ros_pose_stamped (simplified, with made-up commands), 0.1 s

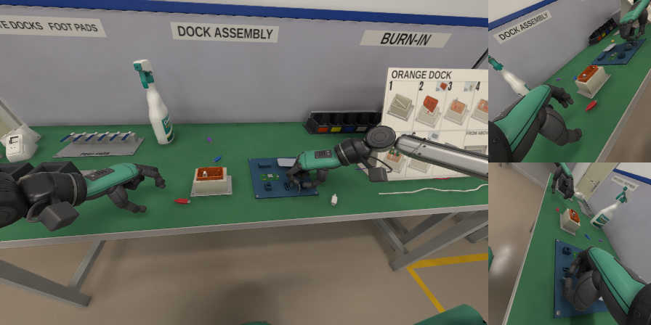R 424 -270 31, 7 12 -99, 50 86 14, 1, tips 18 35 106, 18 59 108, 6 44 75, -10 40 67, -22 39 60. L 450 137 59, 15 -31 -94, -77 56 -31, 52, tips 15 -13 124, 24 -80 125, 6 -81 125, -10 -40 66, -21 -39 59. Base. Head -14 33. Camera 144 -21 392, 74 -20 -64, -23 -97 3
right_pose: {position: {x: 0.4243, y: -0.2701, z: 0.0314}, orientation: {x: 0.260, y: 0.963, z: 0.069, w: 0.017}}
right_gripper: {position: 0.0012}
right_thumb: {thumb_x: 0.0176, thumb_y: 0.0351, thumb_z: 0.1063}
right_index: {index_x: 0.0184, index_y: 0.0590, index_z: 0.1076}
right_middle: {middle_x: 0.0064, middle_y: 0.0437, middle_z: 0.0746}
right_ring: {ring_x: -0.0099, ring_y: 0.0404, ring_z: 0.0666}
right_little: {little_x: -0.0216, little_y: 0.0393, little_z: 0.0600}
left_pose: {position: {x: 0.4500, y: 0.1374, z: 0.0592}, orientation: {x: -0.437, y: 0.883, z: -0.174, w: 0.001}}
left_gripper: {position: 0.0524}
left_thumb: {thumb_x: 0.0151, thumb_y: -0.0129, thumb_z: 0.1244}
left_index: {index_x: 0.0237, index_y: -0.0800, index_z: 0.1254}
left_middle: {middle_x: 0.0062, middle_y: -0.0805, middle_z: 0.1251}
left_ring: {ring_x: -0.0096, ring_y: -0.0403, ring_z: 0.0658}
left_little: {little_x: -0.0210, little_y: -0.0392, little_z: 0.0594}
base: {forward: 0.0000, left: 0.0000, turn_left: 0.000}
head: {pan: -0.237, tilt: 0.569}

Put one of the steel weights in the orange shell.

right_pose: {position: {x: 0.4244, y: -0.2701, z: 0.0231}, orientation: {x: 0.256, y: 0.964, z: 0.069, w: 0.017}}
right_thumb: {thumb_x: 0.0175, thumb_y: 0.0353, thumb_z: 0.1063}
right_index: {index_x: 0.0183, index_y: 0.0593, index_z: 0.1080}
right_middle: {middle_x: 0.0056, middle_y: 0.0437, middle_z: 0.0743}
right_ring: {ring_x: -0.0099, ring_y: 0.0406, ring_z: 0.0667}
right_little: {little_x: -0.0213, little_y: 0.0389, little_z: 0.0603}
left_gripper: {position: 0.0522}
left_thumb: {thumb_x: 0.0150, thumb_y: -0.0131, thumb_z: 0.1244}
left_index: {index_x: 0.0236, index_y: -0.0796, index_z: 0.1254}
left_middle: {middle_x: 0.0061, middle_y: -0.0812, middle_z: 0.1249}
left_ring: {ring_x: -0.0096, ring_y: -0.0395, ring_z: 0.0658}
left_little: {little_x: -0.0208, little_y: -0.0393, little_z: 0.0598}
base: {forward: 0.0000, left: 0.0002, turn_left: 0.000}
head: {pan: -0.236, tilt: 0.569}
